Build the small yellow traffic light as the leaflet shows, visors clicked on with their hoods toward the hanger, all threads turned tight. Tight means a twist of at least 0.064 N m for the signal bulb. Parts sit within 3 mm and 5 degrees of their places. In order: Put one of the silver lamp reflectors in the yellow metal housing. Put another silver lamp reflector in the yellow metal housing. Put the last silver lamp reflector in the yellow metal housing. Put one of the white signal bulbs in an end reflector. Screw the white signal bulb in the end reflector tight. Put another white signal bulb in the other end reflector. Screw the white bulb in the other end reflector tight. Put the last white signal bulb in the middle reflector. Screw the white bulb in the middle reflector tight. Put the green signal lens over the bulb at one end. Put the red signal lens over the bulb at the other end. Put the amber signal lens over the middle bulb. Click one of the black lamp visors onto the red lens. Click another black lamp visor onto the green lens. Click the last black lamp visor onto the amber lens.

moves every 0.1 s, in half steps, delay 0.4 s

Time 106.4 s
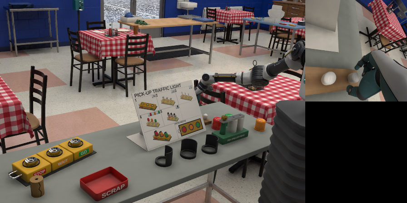C522 R568703738502600507400503491029t515517624i515576626m507544569r490540561l478540555e652632691

R502458498r500500502l501500501
R504440498498508500500r500500502
R506434497494520503500
R506446497492528503500l500499501
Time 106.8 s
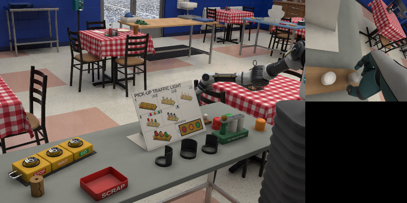C522 R568703738502600507400503491028t515517624i515576626m507544574r490540564l478540558e653632692

R504470500492530503500
R502488498492528503500
R500496498494520503500
R502496498498512502500
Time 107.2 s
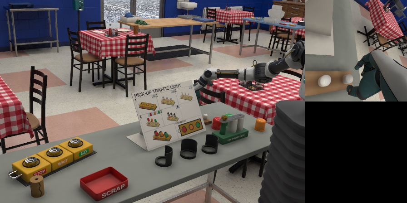C522 R568692738502600505400502500028t515517624i515576626m507544574r490540566l479540559e660626698

R502496498498506502500
hold
hold
R502512498
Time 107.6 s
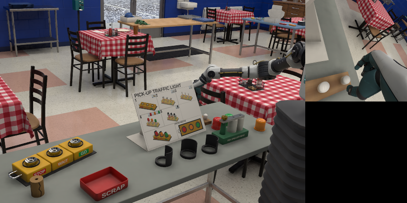C522 R568690738500600500401500516028t515517624i515576626m507544574r490540566l478539560e663626699

R502528498
R502542498
R502544498502500500500
R502540498
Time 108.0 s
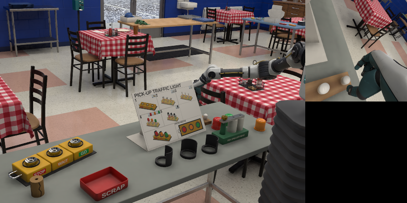C522 R568690738500600500402500518028t515517624i515576626m507544574r490540566l478539560e663626699

R502532496
R500516496
hold
hold
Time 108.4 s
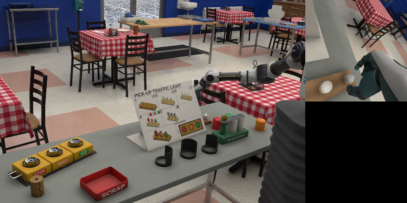C522 R569699738500600500402500518028t515517624i515576626m507544574r490540566l478539560e659632694

hold
hold
hold
R504494498
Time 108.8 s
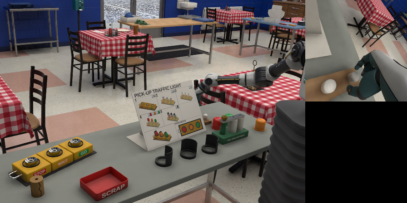C522 R569703738500600500402500518028t515517624i515576626m507544574r490540566l478539560e658633692

hold
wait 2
Rt500512500i500487500
hold
Rt500512500i501486500
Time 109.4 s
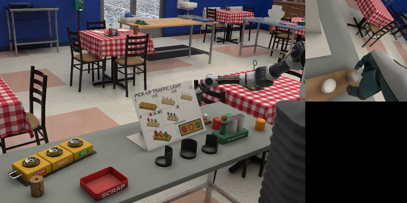C522 R569702738500600500402500518028t515517624i515576626m507544574r490540566l478539560e658633692

Rt500504500
Rt500500499i500496499
Rt500505498i500492497m500500499r500500499l500500499
Rt501510497i501489496m500500497r500500497l501500497
Rt501513497i502489497
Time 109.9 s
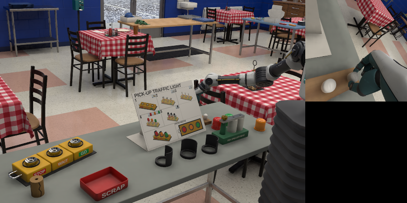C522 R569702739500600500402500518012t515527625i516564627m507544574r490540566l478539560e658633692

R502482498m500500497r500500497
R502460498m500500497r500500497l501501497
R493430495500502500500m500500497
R476408487500508504500i501489496m500500497r500500497
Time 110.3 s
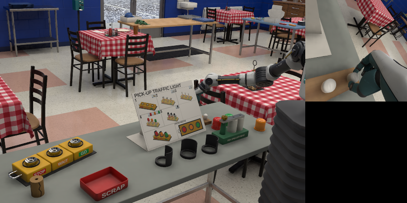C522 R569702739500600500402500518011t515527624i515562625m507544572r490540563l479539558e658633692

R457396479499514508500m500500497r500500497l500500498
R443396474499518510500
R435394473500522514500m500500497r500501497l500500498
R435390473500524516500
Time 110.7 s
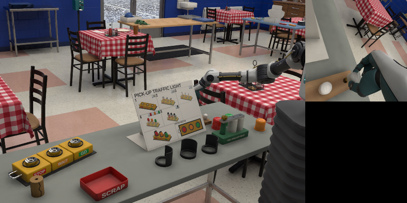C522 R567691738499600500402499520011t515528624i516562626m507544569r490540560l479540555e661628697

R441386474500526520500m500500497l500501498
R447384476498526522500
R451386471499526526500m500501498r499501499
R452392463499524530500
